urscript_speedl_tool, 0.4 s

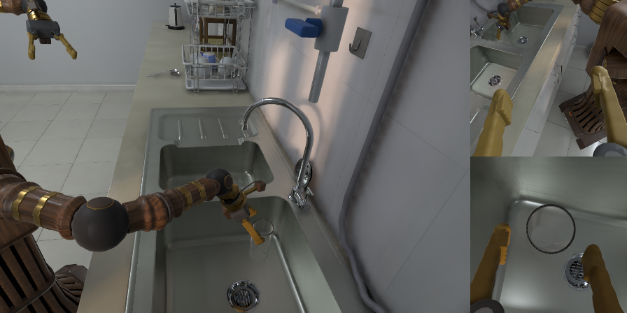R 102 640 568, 54 84 8, 13 0 -99, 92. L -556 273 907, 50 53 -68, -76 -12 -64, 100. Camera 799, 4 57 82, 100 -7 0

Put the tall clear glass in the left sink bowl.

speedl(in_tool([-0.001, 0.002, 0.078, 0.00, 0.00, 0.00]), a=5) # right
rq_move(21) # right
speedl(in_tool([0.000, 0.000, 0.000, 0.00, 0.00, 0.00]), a=5) # left
rq_move(0) # left
